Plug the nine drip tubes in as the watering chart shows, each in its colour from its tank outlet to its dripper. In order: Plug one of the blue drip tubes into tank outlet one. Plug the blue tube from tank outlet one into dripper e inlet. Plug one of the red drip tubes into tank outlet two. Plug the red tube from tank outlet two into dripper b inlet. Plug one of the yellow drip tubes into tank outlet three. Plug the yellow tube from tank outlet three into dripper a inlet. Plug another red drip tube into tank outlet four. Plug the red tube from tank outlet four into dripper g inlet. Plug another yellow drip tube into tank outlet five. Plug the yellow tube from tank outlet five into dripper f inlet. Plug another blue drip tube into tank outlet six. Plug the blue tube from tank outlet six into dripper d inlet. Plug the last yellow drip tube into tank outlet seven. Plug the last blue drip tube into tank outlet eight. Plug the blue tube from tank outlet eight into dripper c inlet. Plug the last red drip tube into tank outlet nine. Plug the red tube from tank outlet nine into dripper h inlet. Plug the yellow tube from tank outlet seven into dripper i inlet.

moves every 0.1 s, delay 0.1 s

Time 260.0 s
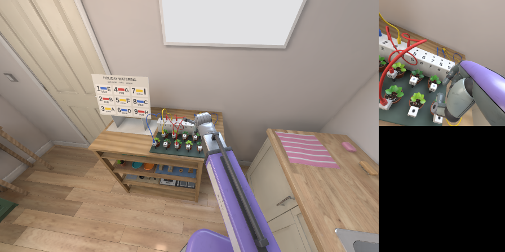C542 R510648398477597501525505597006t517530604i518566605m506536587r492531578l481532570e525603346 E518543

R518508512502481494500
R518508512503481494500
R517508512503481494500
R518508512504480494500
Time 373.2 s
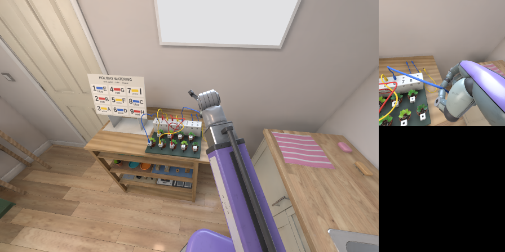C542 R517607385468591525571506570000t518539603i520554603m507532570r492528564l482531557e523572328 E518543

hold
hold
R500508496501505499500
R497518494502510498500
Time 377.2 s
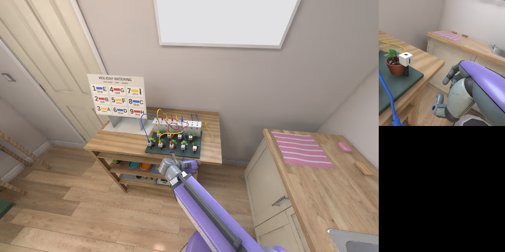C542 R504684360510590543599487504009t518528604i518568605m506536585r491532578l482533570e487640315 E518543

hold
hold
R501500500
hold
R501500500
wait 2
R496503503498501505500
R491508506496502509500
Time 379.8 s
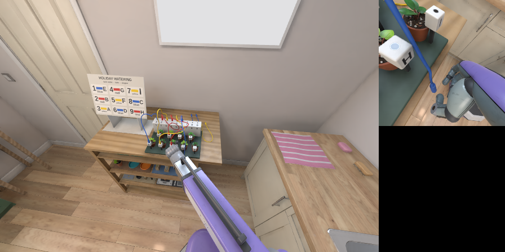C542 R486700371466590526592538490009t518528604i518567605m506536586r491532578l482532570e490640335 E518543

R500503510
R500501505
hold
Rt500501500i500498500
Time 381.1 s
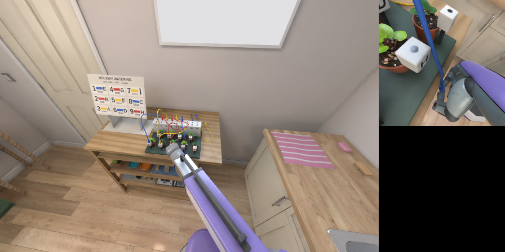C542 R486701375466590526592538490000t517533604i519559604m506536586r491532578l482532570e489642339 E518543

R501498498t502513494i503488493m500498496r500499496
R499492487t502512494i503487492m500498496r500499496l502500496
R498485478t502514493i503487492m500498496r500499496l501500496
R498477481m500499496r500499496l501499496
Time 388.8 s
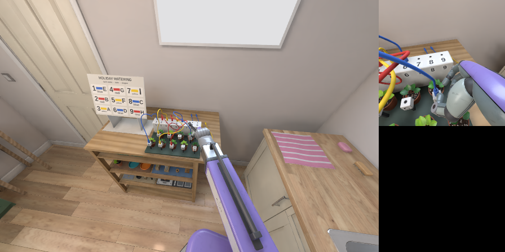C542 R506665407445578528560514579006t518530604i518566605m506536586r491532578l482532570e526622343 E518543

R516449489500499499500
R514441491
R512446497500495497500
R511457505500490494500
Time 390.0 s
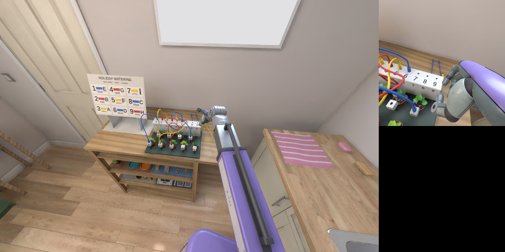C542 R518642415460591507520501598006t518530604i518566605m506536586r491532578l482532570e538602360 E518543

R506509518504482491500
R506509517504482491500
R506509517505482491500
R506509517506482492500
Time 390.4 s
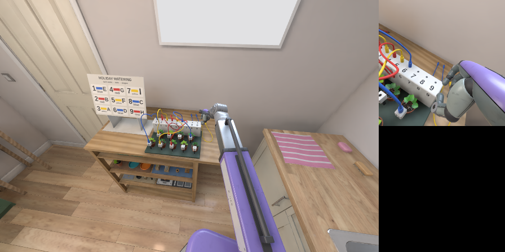C542 R520646423471596503494495600006t518530604i518566605m506536586r491532578l482532570e542604369 E518543

R506509516506482492500
R506509516506482492500
R506509516507482492500
R506509516507482492500
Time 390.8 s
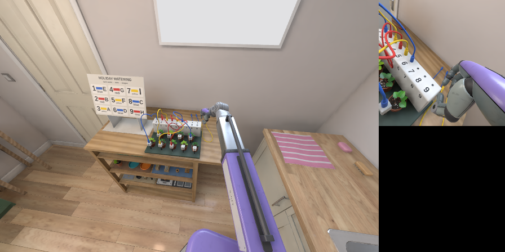C542 R523650429480598505472490595006t518530604i518566605m506536586r491532578l482532570e545607376 E518543

R506509516508482492500
R506509516509482492500
R506509516509483492500
R506509516509483492500
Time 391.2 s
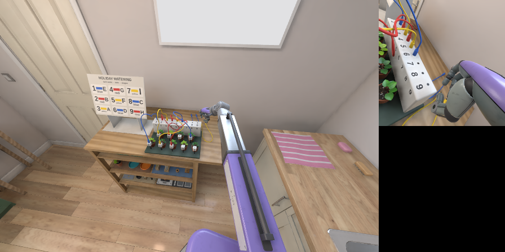C542 R525654436489599511448485584006t518530604i518566605m506536586r491532578l482532570e548611384 E518543

R506510516510483493500
R506510515511483493500
R507509515511484493500
R507509515511484492500
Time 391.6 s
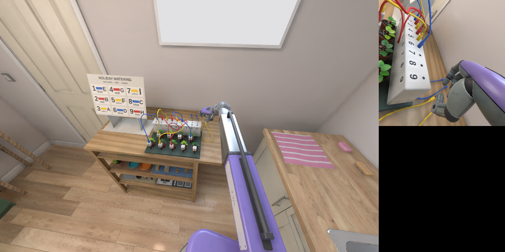C542 R527658443495597522428481567006t518530604i518566605m506536586r491532578l482532570e552615390 E518543

R507510515512484492500
R506510515512485493500
R507510515513485493500
R507510516513485493500
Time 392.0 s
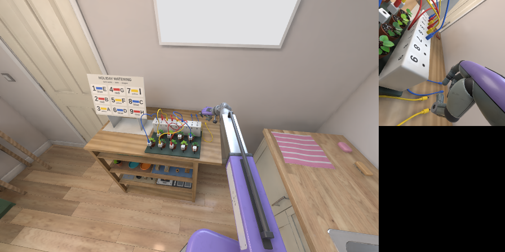C542 R530662450499593537414481547006t518530604i518566605m506536586r491532578l482532570e555620396 E518543

R507511516514485493500
R507510516514486493500
R507510515514487493500
R507511515514487493500
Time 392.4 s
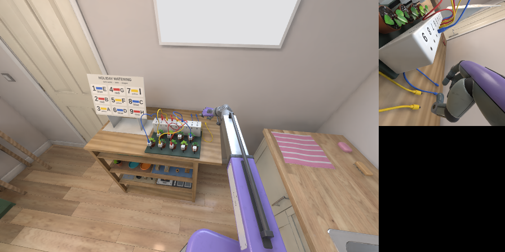C542 R533667458499584555404484522006t518530604i518566605m506536586r491532578l482532570e560628403 E518543

R508511515515487493500
R508511516516487493500
R508514515515489493500
R507520514514490493500
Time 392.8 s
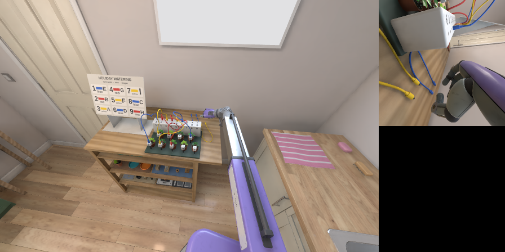C542 R535672466495571570400491502006t518530604i518566605m506536586r491532578l482532570e564635408 E518543

R505524510511492495500
R503526505506496497500
R501519501
R500510498
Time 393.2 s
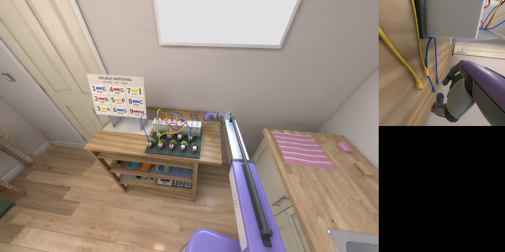C542 R537680470492562578400497493006t518530604i518566605m506536586r491532578l482532570e566643410 E518543

hold
hold
R501498499
hold
hold
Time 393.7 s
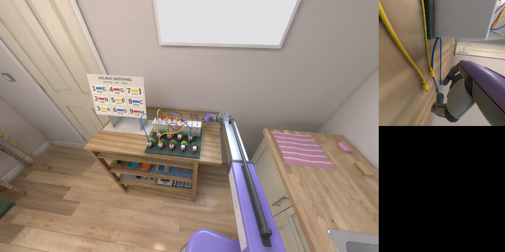C542 R537683470493562578400497493006t518530604i518566605m506536586r491532578l482532570e565646410 E518543

hold
R500497498
hold
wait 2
R501510500501500501500
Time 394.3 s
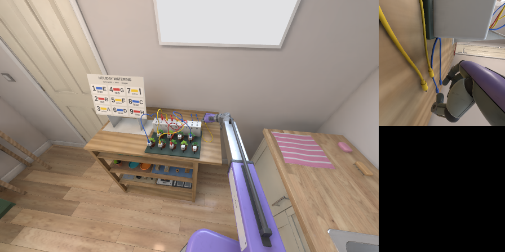C542 R536683470493562578400497493006t518530604i518566605m506536586r491532578l482532570e565645410 E518543

R502521501501501501500
R503525501
R503519500
R504511499
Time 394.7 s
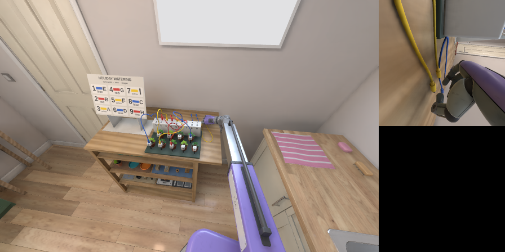C542 R537690470493562578400496494006t518530604i518566605m506536586r491532578l482532570e566652410 E518543

R504507498
R503506498
R502506499
hold
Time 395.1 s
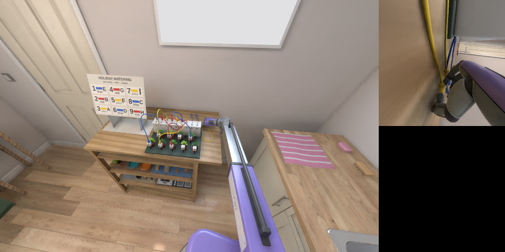C542 R538694470493562578400496494006t517530604i518566605m506536586r491532578l482532570e567656410 E518543

hold
Rt501501501i500498500
Rt501504501i501495499
hold
hold
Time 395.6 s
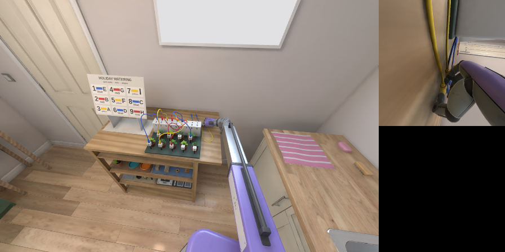C542 R538694470493562578400496494004t516532604i518566605m506536586r491532578l482532570e567656411 E518543

Ri501495499
Rt502502500
Ri501495499
Rt502502500i501495499
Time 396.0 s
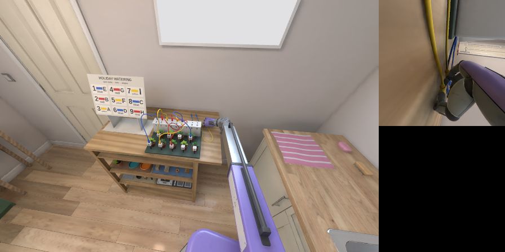C542 R538694470493562578400496494000t516534604i518563605m506536586r491532578l482532570e567656411 E518543

Rt501503500i501495499
Ri501495499
hold
Rt501498500i500499499
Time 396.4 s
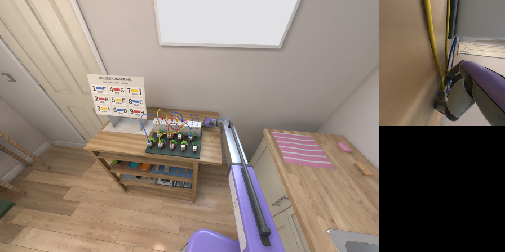C542 R538694470493562578400496494000t517536604i518562605m506536586r491532578l482532570e567656411 E518543

Rt502506496i502491495m500499498r500499497l501500499
Rt503514491i504484489m500498496r500499496l501499496
Rt504519487i505479485m500498496r500499496
R501497499t503518488i504482487m500498496r500499496l502499496
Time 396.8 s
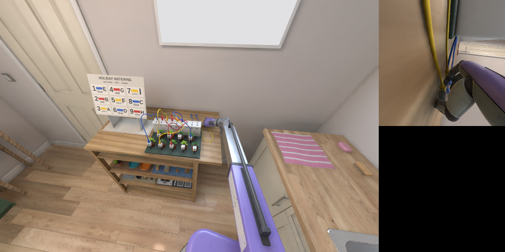C542 R538694470493562578400496494000t517537603i519559603m506534583r491531575l482532567e567656411 E518543

R501491499t503519488i504482488m500498496r500499496l502500496
R501482499m500499496r500499496
R501473499t503516489i503485491m500499496r500499496l501499496
R501467498t502511492i502489494m501499496r500499496l500499496
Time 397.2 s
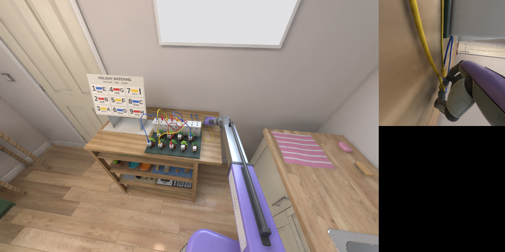C542 R538690470493562578400496494000t517538604i519559603m506533579r492530572l484531563e567653410 E518543

R501462498499501501500t501508494i501492496m501499496r500499496
R502455495496503503500m500499496r500499496l500500497
R504448492493505506500m500499496r500500496
R506445488490507509500m500500497r500500496l500501498
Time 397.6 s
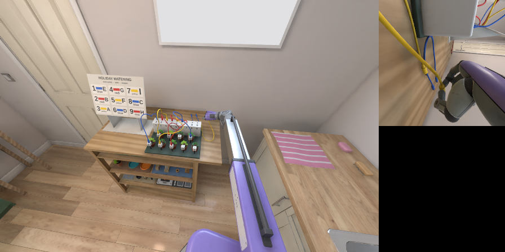C542 R538675469493565576400494497000t517537603i519559603m507532574r492528568l483530558e567641410 E518543

R506446487488508511500
R507446487487509511500t502511493i502490494m500501498r500500497
R507446487486509511500t502513492i502488493l501500501
R507445486486509511500t503515490i503486492
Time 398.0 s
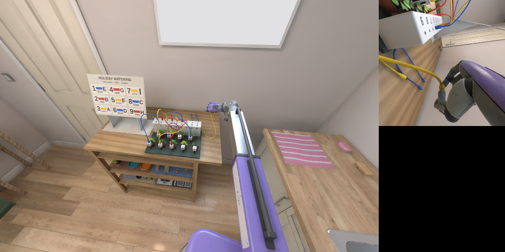C542 R541654464492575565402480510000t517537603i519559603m507532571r492528565l483531556e569622407 E518543

R506446486487508511500t503517489i502485490
R506447486487508511500t504519487i499484488
R507446487487509511500t504520485i503482487
R508446487487509511500i504483488
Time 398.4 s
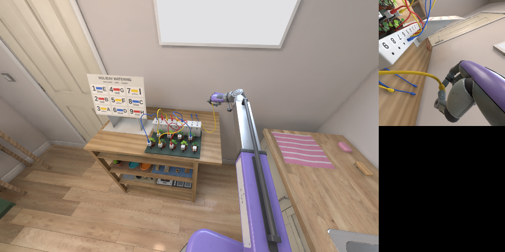C542 R543633459487585551408470526000t517537604i519559603m507532570r492528565l483531556e572603404 E518543

R508447487487509511500
R507447486487509511500
R507447486486509511500
R507447486487508511500
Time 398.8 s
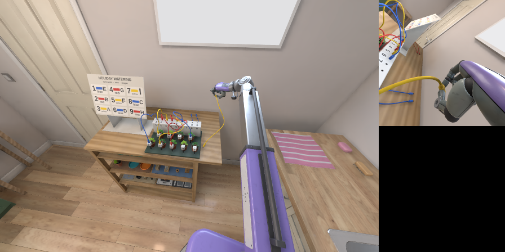C542 R545610453478591536419463546000t517537604i519559603m507532570r492528565l483531556e577580401 E518543

R508448487487508511500
R507456488489507509500
R505466490491506507500
R502481494
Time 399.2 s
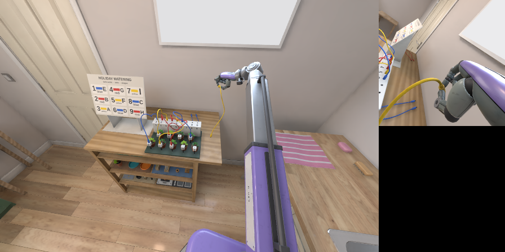C542 R547594448471592525428461558000t517537604i519559603m507532570r492528565l483531556e580568399 E518543

R501492497
hold
hold
hold
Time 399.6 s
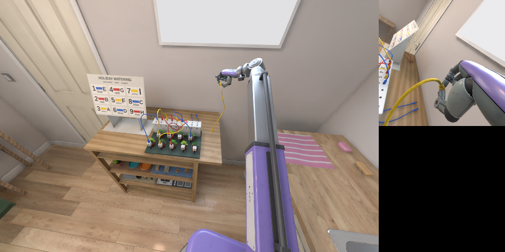C542 R548591448469592523430461560000t517537604i519559603m507532570r492528565l483531556e580564399 E518543

R501499498500500501500
hold
R501499497
hold
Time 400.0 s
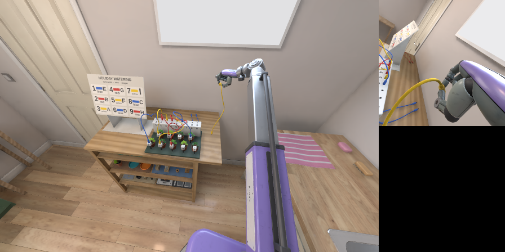C542 R548592447468592523431461560000t517537604i519559603m507532570r492528565l483531556e581564398 E518543

hold
hold
hold
hold
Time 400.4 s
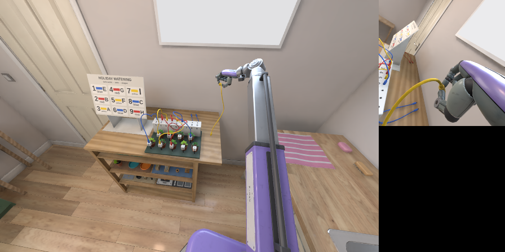C542 R548592447468592523431461560000t517537604i519559603m507532570r492528565l483531556e581564398 E518543

hold
hold
Rt503521484i504483489
hold
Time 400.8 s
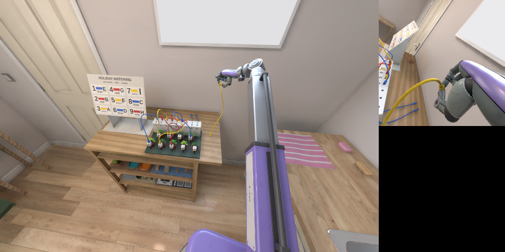C542 R548592447468592523431461560000t517537604i519559603m507532570r492528565l483531556e581565398 E518543

hold
hold
hold
hold
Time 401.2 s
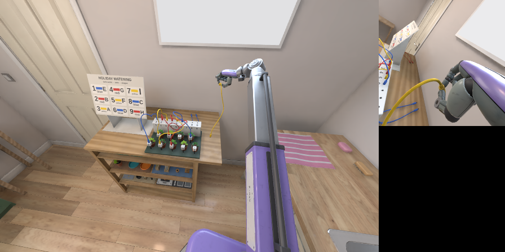C542 R548592447468592523431461560000t517538604i519559604m507532570r492528565l483531556e581565398 E518543

hold
hold
hold
hold
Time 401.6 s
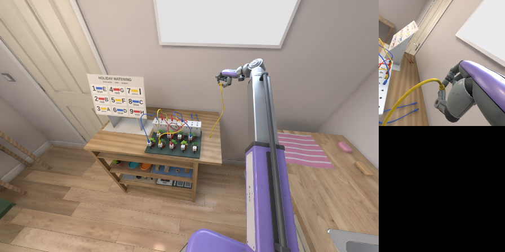C542 R548592447468592523431461560000t517538604i519559604m507532570r492528565l483531556e581564398 E518543

hold
hold
hold
Rt504521483
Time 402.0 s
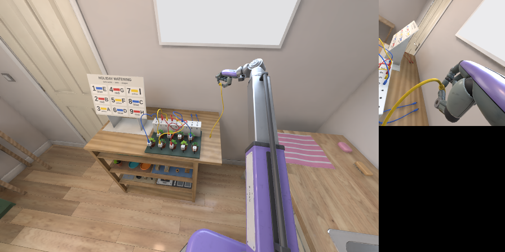C542 R548592447468592523431461560000t517538604i519559604m507532570r492528565l483531556e581565398 E518543

hold
hold
hold
hold
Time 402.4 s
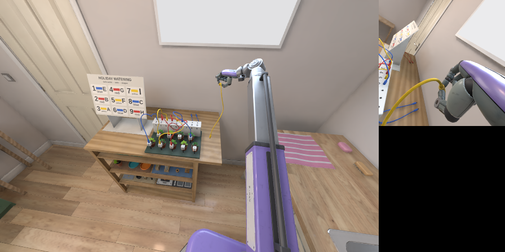C542 R548592447468592523431461560000t517538604i519559604m507532570r492528565l483531556e581565398 E518543

hold
hold
hold
R505498487498502501500
R510498475496504502500
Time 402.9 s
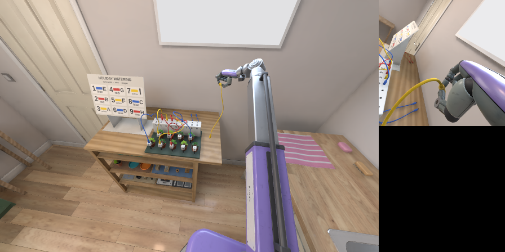C542 R548592447468592523431461561000t517538604i519559604m507532570r492528565l483531556e581565398 E518543

R513498467495506503500
R513499466494506503500
R513499465494506503500t503517486i503487493m500500499r500500498
R515499461493507504500t502513489i502491496m500500498r500500497l500500499
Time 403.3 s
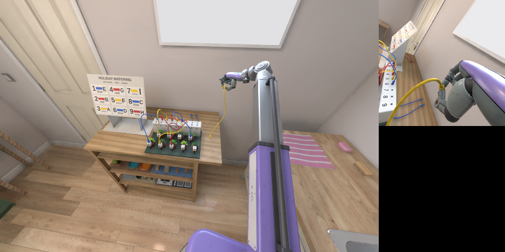C542 R552592435466592519437463568000t517538604i519559604m507532570r492528565l483531556e583565388 E518543

R517499454492509505500t502510492i501494498m500500499
R518500447490510505500r500500498l500500501
R516502443489511506500t501511491i501491495
R512505443488511507500t502513490i502488493
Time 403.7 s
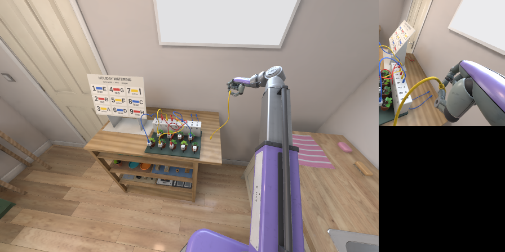C542 R559592414461591512451468581000t517538603i518560605m507532569r492528563l483531556e588566365 E518543

R506508445487510507500t502514489i503486491
R500511448486509507500t503516488i504485490m500500501
R495514451485508507500t503518486i504483489
R491516453484507507500t503520485i504482488
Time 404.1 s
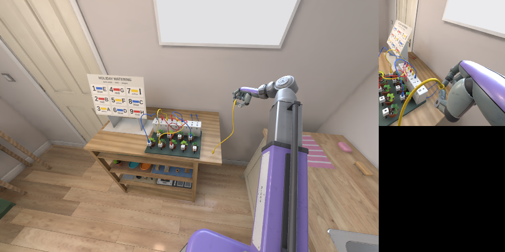C542 R560596396454589504464478591000t517538603i519560604m507532569r492528563l483531556e588568350 E518543

R486519455483506507500
R482523458483506507500t504520484
R479529465484505507500
R476535473486504506500
